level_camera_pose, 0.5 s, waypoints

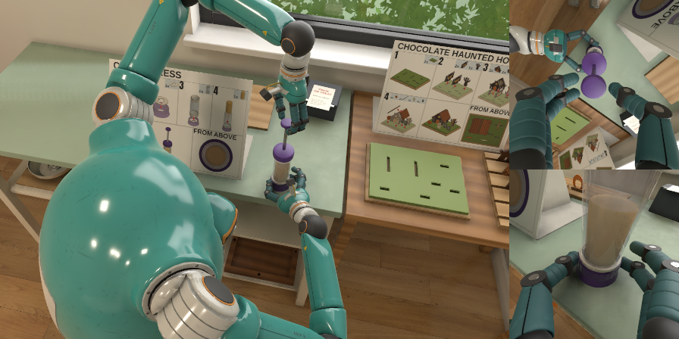R 97 928 706, -30 33 89, 92 -16 37, 57, tips 0 -28 147, 12 54 146, -12 40 147. L 102 695 717, 1 100 0, -47 1 88, 38, tips 0 28 145, 12 -28 147, -12 -27 146. Base. Camera 954, 2 78 63, 100 -3 0
R524732427470533589592484537057t500500500i500500500m500500500 L525674429501600500453501588038t500500500i500500500m500500500 B500500500

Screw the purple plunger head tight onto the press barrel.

R524732427470533589592484537042t500515496m500477496 L525674429501600500449501586030t500497500i500504500m500503500
